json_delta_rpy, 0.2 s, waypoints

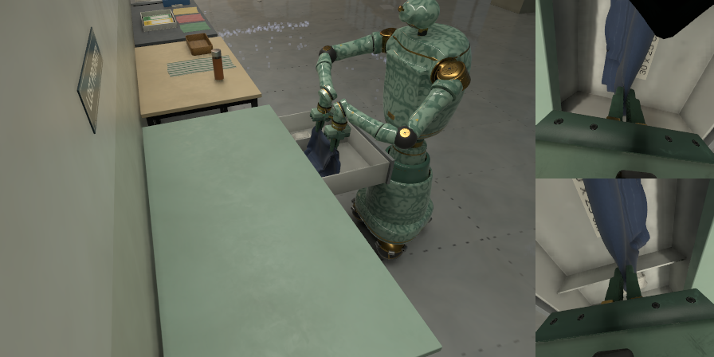R 498 -92 833, 9 -17 -98, 100 2 9, 7. L 498 90 832, 9 -5 -99, -100 -2 -9, 7. Base. Camera 1152 1365 1791, -20 -76 -63, -96 28 -3

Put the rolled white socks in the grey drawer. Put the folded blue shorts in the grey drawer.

{"right": {"position": {"x": -16.8, "y": -0.2, "z": -15.3}, "rotation": {"roll": 0.0, "pitch": 1.0, "yaw": -0.5}}, "left": {"position": {"x": -16.6, "y": 0.2, "z": -15.1}, "rotation": {"roll": 0.1, "pitch": 0.6, "yaw": 0.0}, "grip": 0.05}, "base": {"forward": -0.1, "left": -0.5, "turn_left": 0.0}}
